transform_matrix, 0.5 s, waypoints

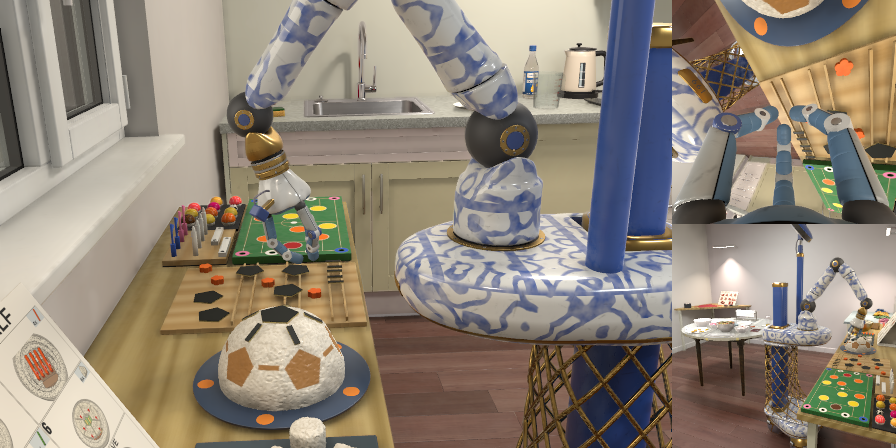R 377 -31 136, -33 0 -95, 58 -79 -20, 16, tips 0 -16 146, 14 8 146, -14 8 146. Base. Camera 352 1041 536, -2 -95 -31, -100 3 -2
matrix: 0.746 0.580 -0.326 0.377 0.613 -0.790 -0.003 -0.031 -0.259 -0.198 -0.945 0.136; gripper: 0.016; thumb: 0.000 -0.016 0.146; index: 0.014 0.008 0.146; middle: -0.014 0.008 0.146
base: 0.000 0.000 0.000

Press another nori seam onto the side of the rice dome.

matrix: 0.191 0.862 -0.470 0.340 0.976 -0.220 -0.006 -0.126 -0.109 -0.458 -0.883 0.093
